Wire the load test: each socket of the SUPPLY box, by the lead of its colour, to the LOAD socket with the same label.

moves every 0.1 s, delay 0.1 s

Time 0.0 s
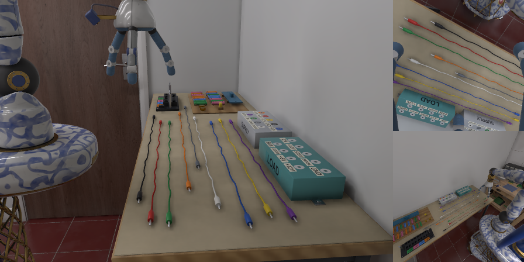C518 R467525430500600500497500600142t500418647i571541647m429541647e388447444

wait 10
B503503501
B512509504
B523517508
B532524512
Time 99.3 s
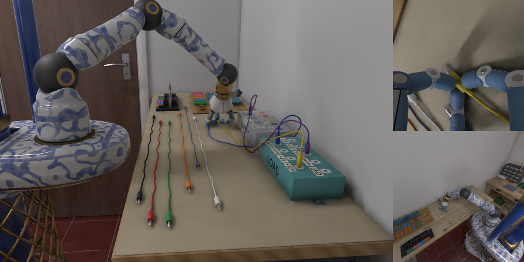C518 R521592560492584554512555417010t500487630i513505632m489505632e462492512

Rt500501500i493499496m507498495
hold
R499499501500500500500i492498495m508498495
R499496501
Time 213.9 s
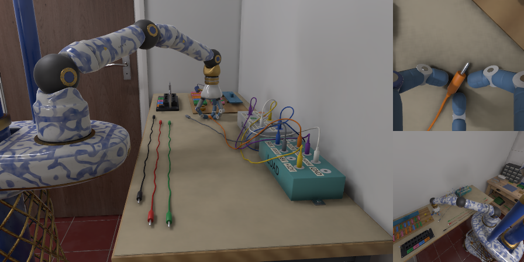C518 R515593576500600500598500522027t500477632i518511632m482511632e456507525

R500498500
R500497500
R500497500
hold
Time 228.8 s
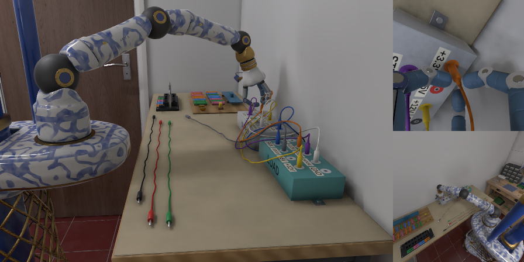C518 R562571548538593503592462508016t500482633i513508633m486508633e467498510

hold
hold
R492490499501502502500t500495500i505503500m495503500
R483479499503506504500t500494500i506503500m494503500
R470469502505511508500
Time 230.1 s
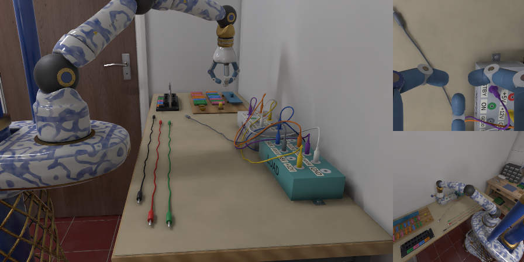C518 R524554559499598518587510451028t500478632i519511633m481511633e455479508

R454530521511522519500
R457537520510521518500
R462540518509520516500
R472540513508516513500
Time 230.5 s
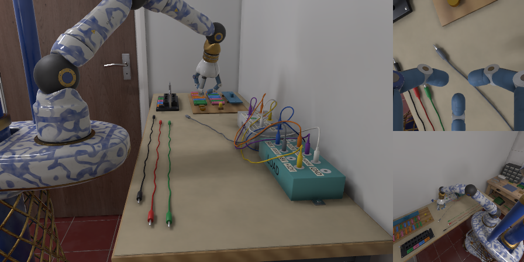C518 R504566568482592536560539431028t500478632i519511633m481511633e451476508

R482537507506512510500
R492531503504508507500
R498523500502504504500
R499512499
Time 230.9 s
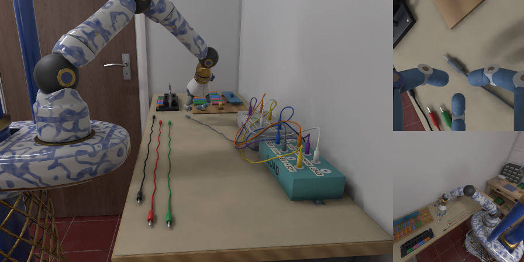C518 R495581573476585548539553425028t500478632i519511633m481511633e454480509

hold
R500500500
hold
hold
R498502502
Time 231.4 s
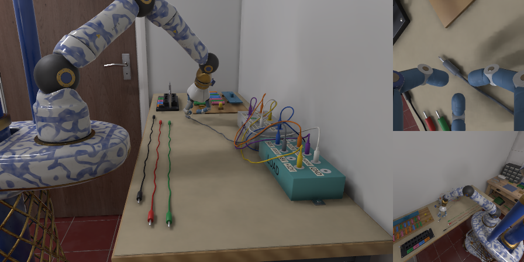C518 R495584573475584548538554425028t500478632i519511633m481511633e456482509

R496504505
R494506508
R492507510
R491508510
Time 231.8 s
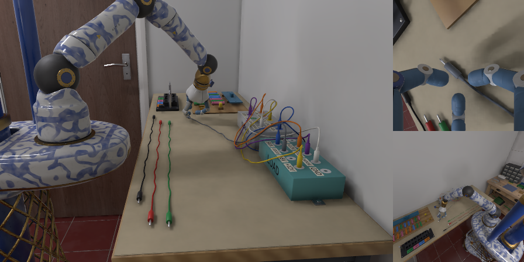C518 R493586575475584548538554425028t500478632i519511633m481511633e455482510

R492508510501501499500
R495508507
R497507503500500500500
R498508501
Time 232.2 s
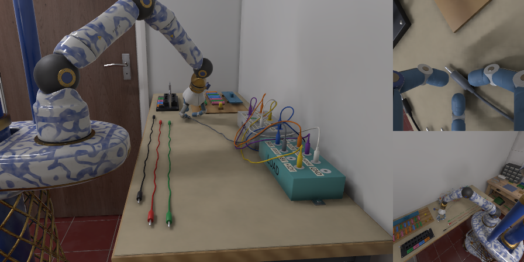C518 R490590579476584549537555425028t500478632i519511633m481511633e455484512

R499508501
R500505500
Ri500502501
Rt500506500i496500501m504500501
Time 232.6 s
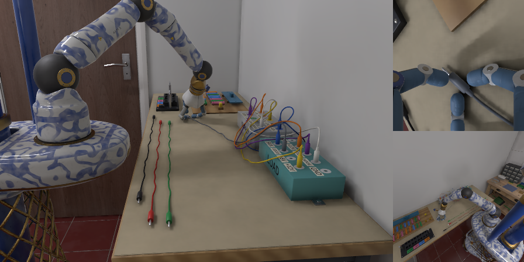C518 R490592579476584549538554425026t500478632i519509632m481509631e456485513

R500504501i496500501
Ri496500501m504500501
Rt500504500i495499500m504500500
Rm505500500
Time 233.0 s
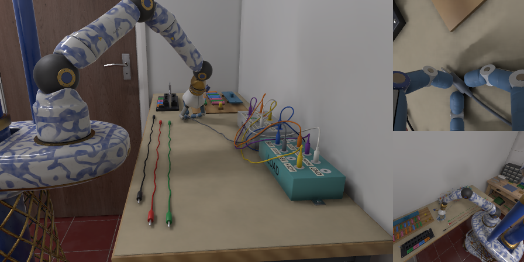C518 R490592579476584549538554425019t500484632i516507632m483507632e455485513

Rt500504500i495499500
Rt500498501i495499501m504500501
Rt500498501m504499501
Rt500499500i499501500m500501500
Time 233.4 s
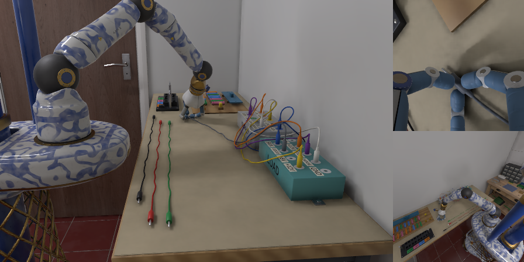C518 R490592579476584549538554425012t500485632i511505633m486506632e455485513

Rt500503498i497500497m503501498
Rt500504498i496499497m504500497
hold
Ri495499497m505500497
Ri494498496m506499497
Rt500502500
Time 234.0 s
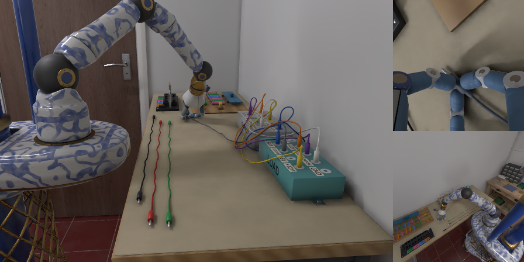C518 R490592579476584549537554425010t500487631i511505632m487505632e456486513

Ri493498495m507498496
hold
R499501500
R499498500
R500494500
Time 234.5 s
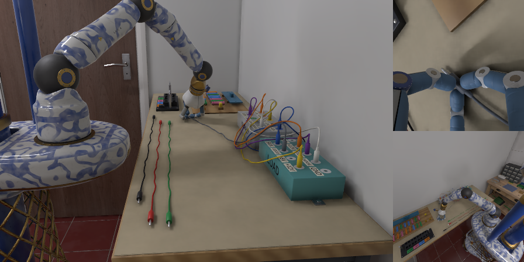C518 R490592579476584549537554425010t500488630i511505632m487506632e456485513

R500489500
R500483500500499499500i492497495m507498496
R500476500498497496500
R503465497496493492500
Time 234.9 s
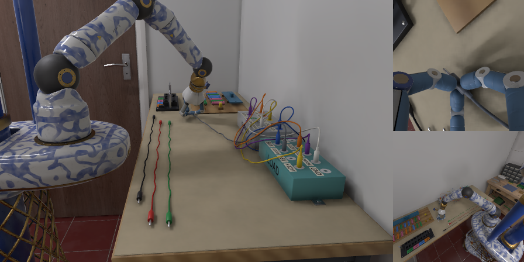C518 R490588579476584549538554425009t500489630i511505632m487506632e454483512

R508454491493489489500i492498495m508498495e476478498
R516451483491487486500
R524455475490486484500
R530461469490485484500
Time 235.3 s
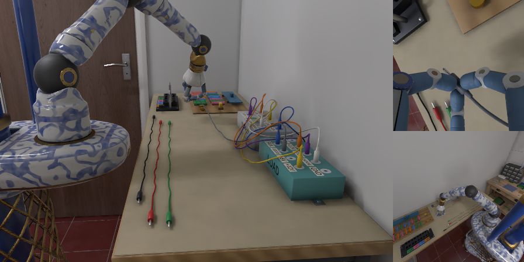C518 R494570575484591538556540428009t500489630i511505632m487506632e445474510

R533467465490485484500
R535472462489485483500
R537476460489485483500t500500501m508499495
R538481459489484483500
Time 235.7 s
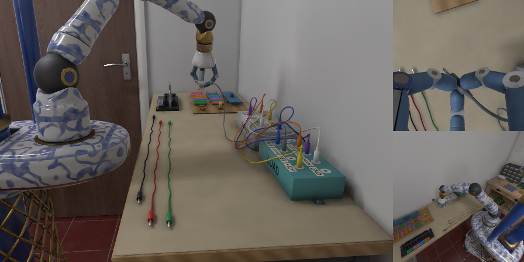C518 R508555560501597523578514439009t500489630i511505632m487506632e442468505

R539487458489484483500
R539492458489484482500m508498495
R539497458490485482500
R539503457490485482500
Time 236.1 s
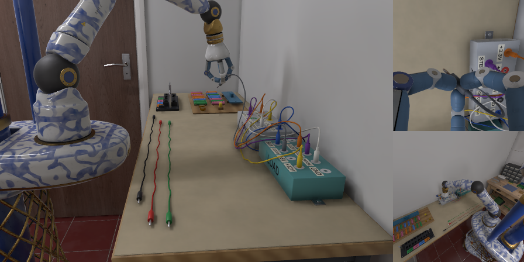C518 R525549542522597512590485459009t500488631i511505632m487506632e442465501

R539509457489484482500
R538516458489484482500
R536523460490485482500
R530528467491486484500i491498494
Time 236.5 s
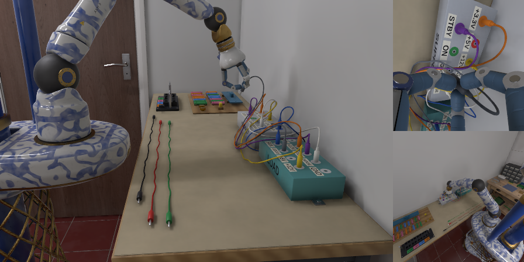C518 R543552524544589506589457484009t500488631i511505632m487506632e444464497

R520533477492489487500
R510532488495493491500
R503527495497495495500
R500518498498497497500i491499494
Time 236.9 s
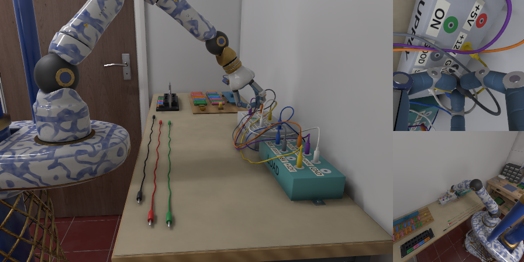C518 R553565514560580505580440503009t500488631i511505632m487506632e450468497

Rt500503498i492497495m507497496
R499502500
hold
Rm508497496
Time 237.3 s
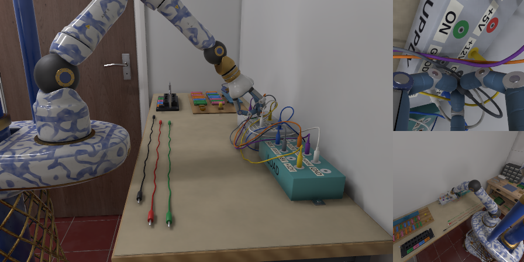C518 R553569514562579505578438506008t500490630i511505632m487506632e452470498

hold
hold
hold
R500500501
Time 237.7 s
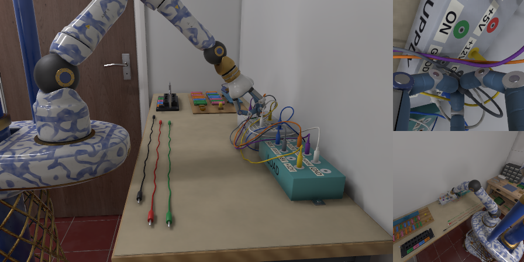C518 R553569514562579505578438506007t500491629i511504632m488505632e452470498

R502503505500496500500t500501501
R503506509500491500500
R502505511500488500500
R501502513501486500500t500501500i491497495m508497495
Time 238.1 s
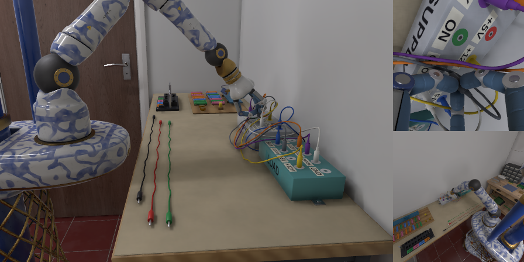C518 R554571517561579510578438513007t500491629i511505633m487505633e454470496

R500500515501485500500
R500500515500484500500t500502500
R500500516500484500500
R501500514501486501500
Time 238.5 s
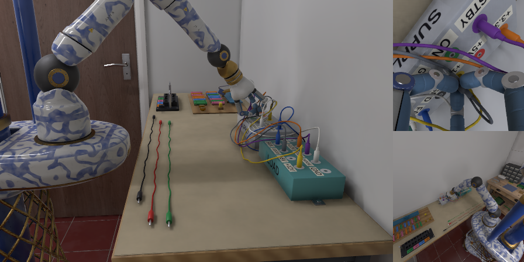C518 R553571523557578523572438530007t500491630i511505633m487505633e459470486

R501500508501491501500
R500499502
R499500496500498500500
R499500488500497500500
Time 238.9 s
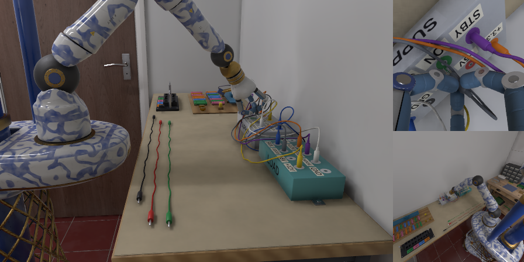C518 R553571526554579530569438538007t500491630i511505633m487506633e464471479

R499499481501495500500
R499498477501494500500
R499499479500494500500
R500499485500496500500
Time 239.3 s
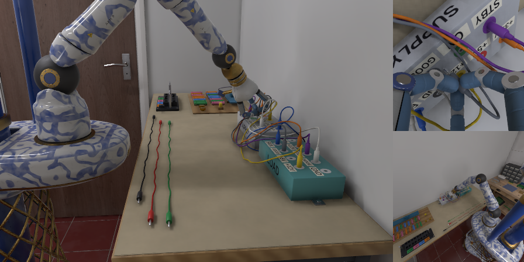C518 R553571518552578534566438542007t500491630i511505633m487506633e465470468

R500500492500498500500
hold
hold
hold
R499500500
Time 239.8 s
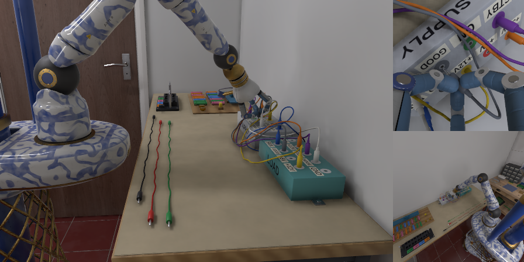C518 R553571515551578535565438544007t500491630i511505633m487506633e466471462

hold
R499501499
R500502499
R500503500
R500503500
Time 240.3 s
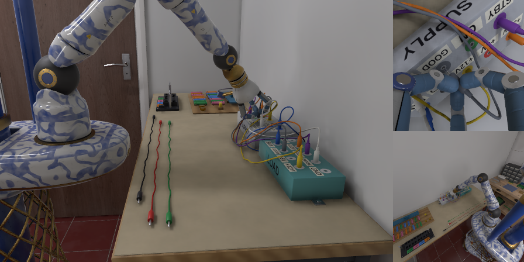C518 R553572515551578535565438544007t500491630i511505633m487506633e466471462

R499502500
hold
R500500500
hold
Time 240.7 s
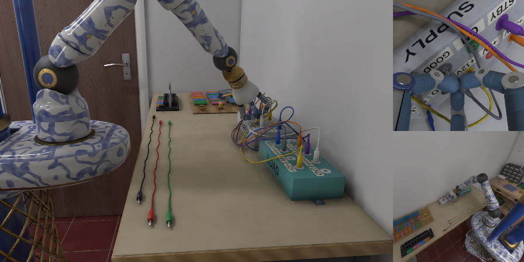C518 R553572515551578535565438544007t500491630i511505633m487506633e467471462

R500500500499500501500
R499499499497500505500
R499499499494500510500
R498499498492500512500i491496494m509496495
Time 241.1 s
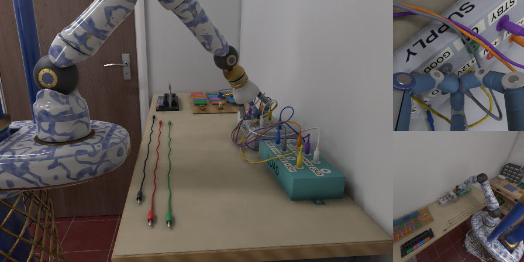C518 R553572515548581534567441546006t500492630i511505633m487506633e466471463

R498498498492500512500
R498498498492500512500i490496494
R499499498492500511500t500502499m510497494
R499500499495500507500
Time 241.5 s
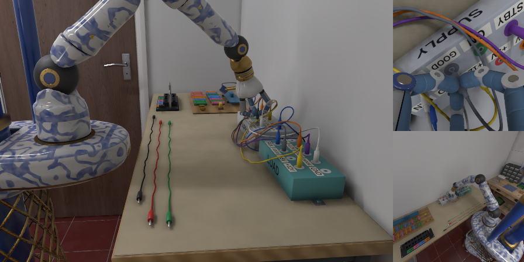C518 R551572514533591524575459552006t500492630i511504633m487505633e468473468

hold
R500500499
hold
hold
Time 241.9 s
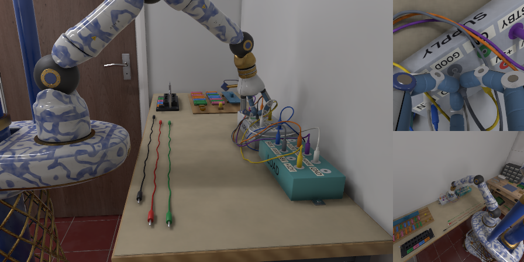C518 R551572514527594520578466553006t500492630i511504634m487505633e469475470

hold
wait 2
R500499500t500503499i488496492m511496493
R501499501t500505497i485494489m514495490
R501501501m515494490
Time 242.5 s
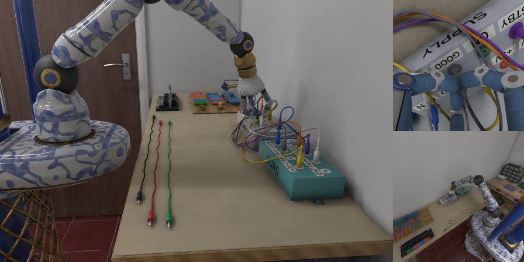C518 R551572514528594520578466553006t500492630i511504634m487505633e469475470

R500503500
R500504500t500505497
R500504500
R500505500
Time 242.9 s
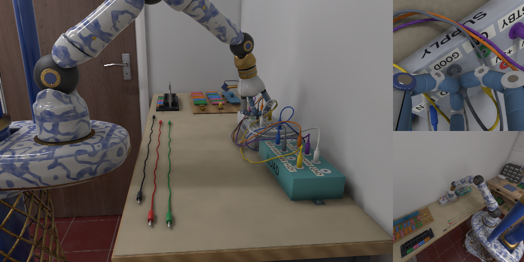C518 R551573514528594520577466553006t500493630i511504634m487505633e470475470

R500505500
R500504500
hold
hold
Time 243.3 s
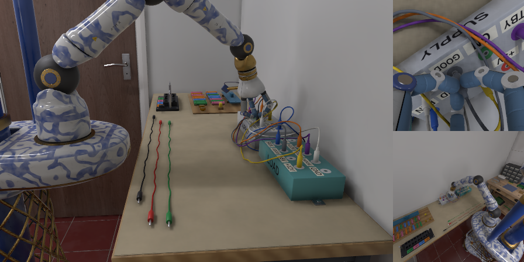C518 R551574514528594520578466553006t500493630i511504634m487505633e470476470

hold
Rt500503498i487494490m513495491
R500499500t500498501i494498495m507498495
R500497500t500493503i501503498m500502499
R501494500t500491503i503504499m498503499
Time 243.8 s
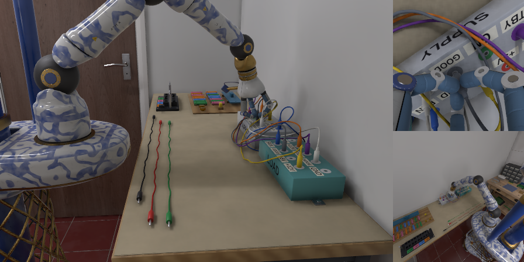C518 R551574514527594520578466553006t500492630i511504634m488505633e470476470

R501490500i503505499m498504499
R502489500t500503501i499501500m501501500
R502492501i500501500m500501500
R501496501t500506500
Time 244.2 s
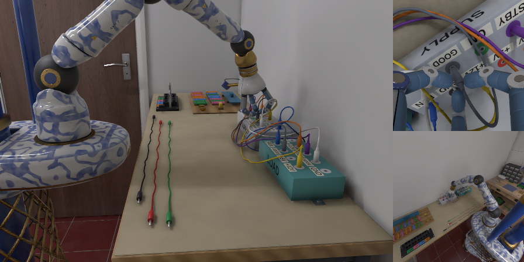C518 R552570514528594520578466553015t500485633i514508632m486508632e469475470

R500498500t500505500i501500500
Rt500505500
Rt500505500
Rt500505500
